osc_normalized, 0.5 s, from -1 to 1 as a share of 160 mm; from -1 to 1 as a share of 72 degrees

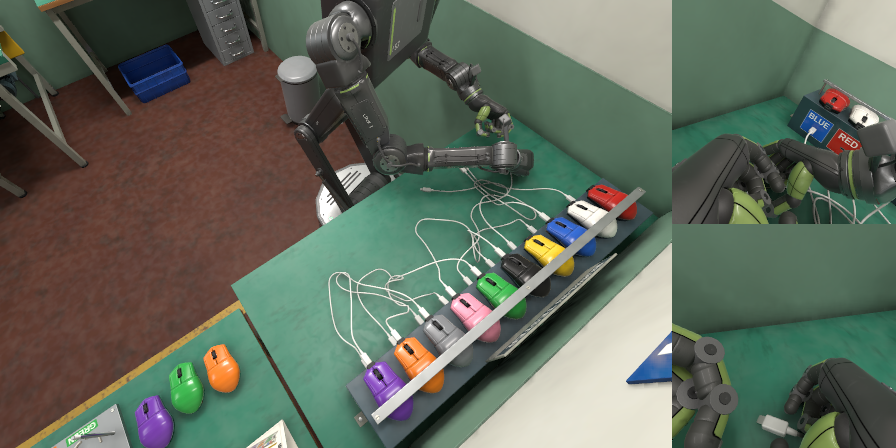R 470 105 2, -33 39 -86, 78 63 -1, 13, tips 17 27 107, 18 67 108, 6 43 74, -10 40 66, -22 39 59. L 403 72 89, 50 -72 -48, -82 -57 0, 9, tips 18 -29 107, 17 -64 108, 6 -43 74, -10 -41 66, -22 -39 59. Base. Camera 513 -745 855, -34 34 -87, 77 63 -5

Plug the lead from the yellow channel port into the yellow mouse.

[0.000, 0.003, -0.047, 0.000, 0.000, 0.000, 0.88, 0.002, 0.032, -0.002, 0.001, -0.028, -0.002, 0.000, 0.000, 0.000, 0.000, 0.000, 0.000, 0.000, 0.000, 0.000, -0.003, -0.002, 0.002, 0.000, 0.000, 0.000, 0.81, 0.000, 0.000, 0.000, 0.000, 0.000, 0.000, 0.000, 0.000, 0.000, 0.000, 0.000, 0.000, 0.000, 0.000, 0.000, 0.000, 0.000, 0.000]
